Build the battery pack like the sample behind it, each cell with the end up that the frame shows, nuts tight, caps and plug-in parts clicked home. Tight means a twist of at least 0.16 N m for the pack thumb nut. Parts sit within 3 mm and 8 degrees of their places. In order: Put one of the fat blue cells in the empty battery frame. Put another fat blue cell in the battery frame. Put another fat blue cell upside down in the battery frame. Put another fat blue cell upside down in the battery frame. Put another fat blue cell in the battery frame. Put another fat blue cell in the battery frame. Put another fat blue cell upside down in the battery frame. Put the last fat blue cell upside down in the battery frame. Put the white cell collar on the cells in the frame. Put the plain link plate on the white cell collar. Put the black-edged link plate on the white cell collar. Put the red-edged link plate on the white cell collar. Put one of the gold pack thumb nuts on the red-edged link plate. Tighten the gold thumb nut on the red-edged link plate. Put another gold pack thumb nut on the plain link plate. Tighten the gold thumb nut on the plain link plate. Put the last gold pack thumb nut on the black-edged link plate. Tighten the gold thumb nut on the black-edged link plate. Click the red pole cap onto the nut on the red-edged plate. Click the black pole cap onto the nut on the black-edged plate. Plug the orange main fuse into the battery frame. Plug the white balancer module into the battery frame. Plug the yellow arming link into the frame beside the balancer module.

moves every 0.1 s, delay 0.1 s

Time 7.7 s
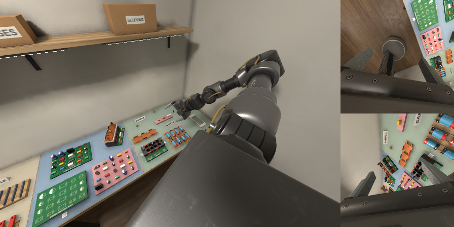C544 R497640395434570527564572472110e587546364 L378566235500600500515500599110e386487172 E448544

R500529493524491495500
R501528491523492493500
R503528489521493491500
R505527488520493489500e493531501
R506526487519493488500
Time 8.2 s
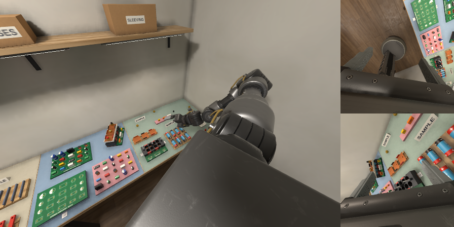C544 R498656391436563544574566512110e587564365 L378566235500600500515500599110e387487172 E448544

R506524487518493486500
R510526484515494485500e491527500
R510522485513494485500e490522501
R509519485511494485500e490521500
R510518485510494485500e490520499
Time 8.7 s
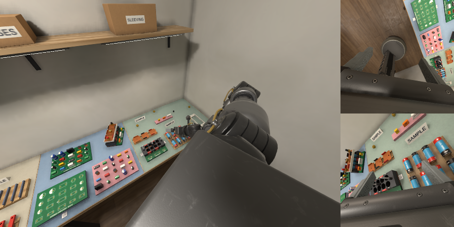C544 R502668383447564555585539537110e582578365 L378566235500600500515500599110e387487172 E448544

R510517486508495486500e491518499
R509515487507495487500e490516500
R508513488506495488500e491514500
R507511489505495489500e492512500
R507509491503496491500e493510499
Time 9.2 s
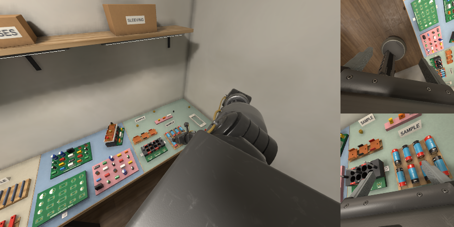C544 R507676377457568559586512549110e577587365 L378566235500600500515500599110e387487172 E448544

R506507492503497493500e495508500
R505505494502497494500e495506500
R504504496501498495500
R501502498
hold
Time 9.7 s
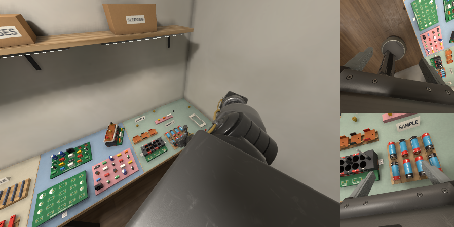C544 R510679373462571559584500554110e574590365 L378566235500600500515500599110e387487172 E448544

hold
hold
R500502499500500500460
R499505499501500500460
R498508499500500500460
R497510498500501500460
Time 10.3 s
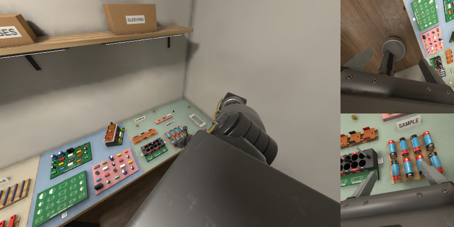C544 R509681373462571560584500554096e574592365 L378566235500600500515500599110e387487172 E448544

R497510499500501500460
R497511498500500500461
R497510499
R497510498
R497510498500501500500
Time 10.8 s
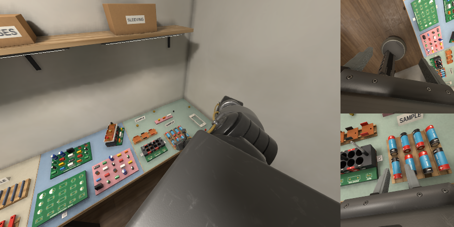C544 R508686372462571560585500553035e571596364 L378566235500600500515500599110e387487172 E448544

R497510498
R498509499
R499507498
R500504499
hold
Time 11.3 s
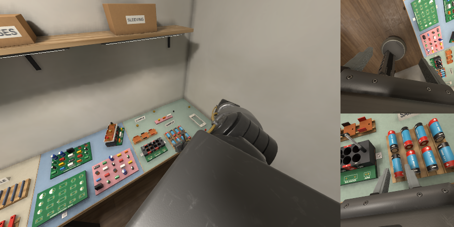C544 R507691371463571560585500553035e569600363 L378566235500600500515500599110e387487172 E448544

R499503500
R499506500
R500510500
R500513500
R500512500
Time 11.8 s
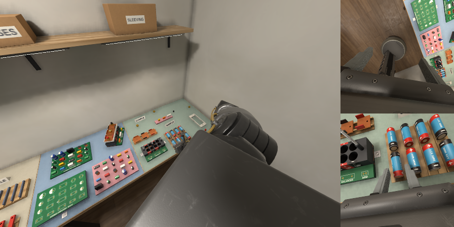C544 R507694371463571560585500552035e568602362 L378566235500600500515500599110e387487172 E448544

R500508500
R500504499
hold
hold
R501500500500500500465
hold
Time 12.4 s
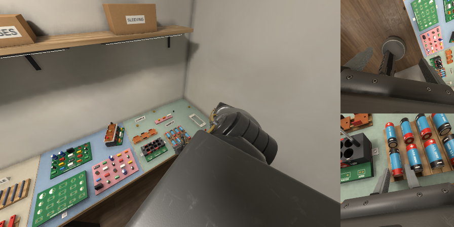C544 R506697371463571560585500553035e567604361 L378566235500600500515500599110e387487172 E448544

hold
hold
hold
hold
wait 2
R500493500
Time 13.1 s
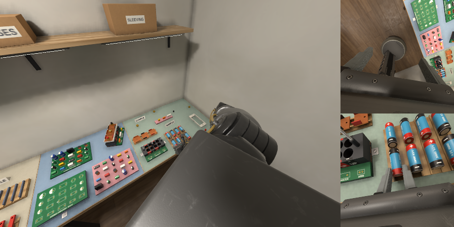C544 R507697371463571560585500553025e567604361 L378566235500600500515500599110e387487172 E448544

R499485500
R495472500497502503500
R491462499493505508500e509473511
R481459498486511516500
R472462496479516523500
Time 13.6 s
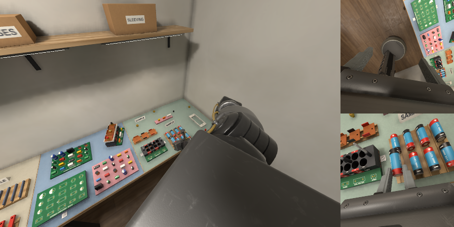C544 R504685371460572557587510547025e570597364 L378566235500600500515500599110e387487172 E448544

R467465496475519526500
R467468496474520525500
R467472496472520524500
R467475496470520522500
R468479496469519519500
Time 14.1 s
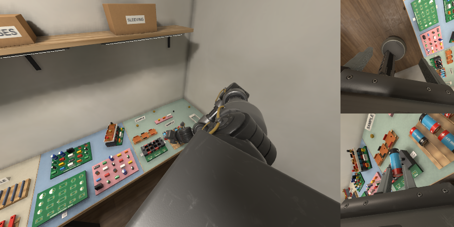C544 R487668369445573540580561499025e574582369 L378566235500600500515500599110e387487172 E448544

R468482496468519517500
R468485496466520515500
R469488495465521513500e487495507
R469492495465521510500e482498508
R469496496464520508500
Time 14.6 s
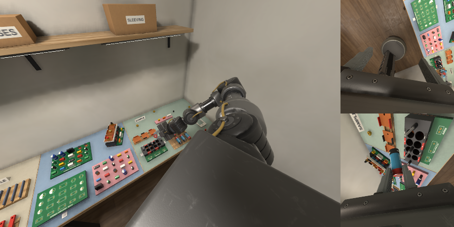C544 R470660367434573518549559436025e570576372 L378566235500600500515500599110e387487172 E448544

R470499496464520505500
R471501495465519503500
R473503496469517502500
R479506497474514502500
R487512497484509501500
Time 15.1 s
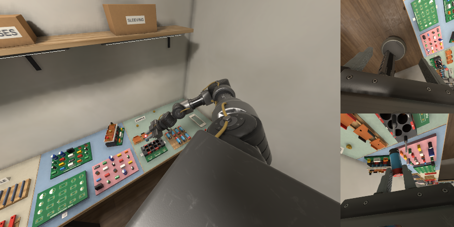C544 R455661365431572495518511402025e559579376 L378566235500600500515500599110e387487172 E448544

R495517498493504501500
R499518500
R500514500
R501508500
R500503500
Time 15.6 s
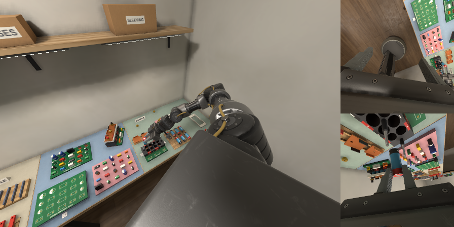C544 R453668364430571491512500401025e555585375 L378566235500600500515500599110e386487172 E448544

hold
hold
R500503499
R500508499
R500515499
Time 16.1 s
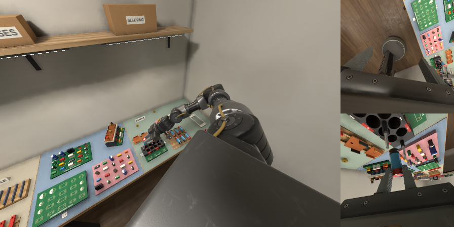C544 R453670364430571492512500401025e554586375 L378566235500600500515500599110e386487172 E448544

R500519499e492508499
R500517500
R500513500
R501511500
R501511500
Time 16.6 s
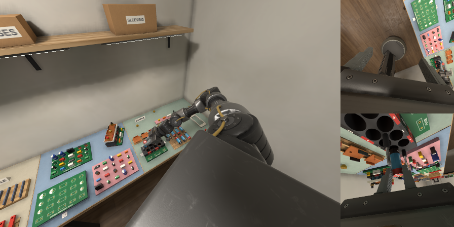C544 R452678364430571492512500401025e552590374 L378566235500600500515500599110e387487172 E448544

R500514499
R500517500
R500517500
R500514500
R499508500
